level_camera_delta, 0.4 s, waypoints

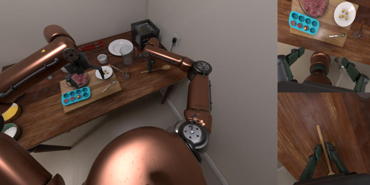R 97 736 642, 0 100 0, -26 0 97, 25. L -282 492 338, 0 100 0, 90 0 44, 138. Camera 757, 0 88 48, 100 0 0

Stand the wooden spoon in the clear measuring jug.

R500501501500500500475 L500500500
